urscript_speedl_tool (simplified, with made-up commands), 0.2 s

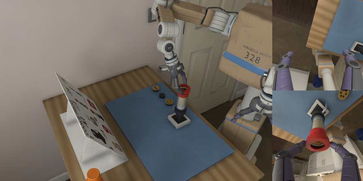R 220 721 850, 41 90 -16, 38 0 92, 57, tips 0 -37 146, 0 37 147. L 418 650 527, 0 100 0, -76 0 65, 126, tips 0 75 146, 0 -74 147. Base. Camera 978, -1 65 76, 100 2 0

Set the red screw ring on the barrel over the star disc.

right: speedl(in_tool([0.006, 0.001, 0.020, -0.02, 0.03, 0.01]), a=5)
right: rq_move(169)
right: set_thumb([0.000, 0.000, 0.000])
right: set_index([0.000, 0.000, 0.000])
left: speedl(in_tool([0.000, 0.000, 0.000, 0.00, 0.00, 0.00]), a=5)
left: rq_move(0)
left: set_thumb([0.000, 0.000, 0.000])
left: set_index([0.000, 0.000, 0.000])
set_base([0.000, 0.000, 0.00])
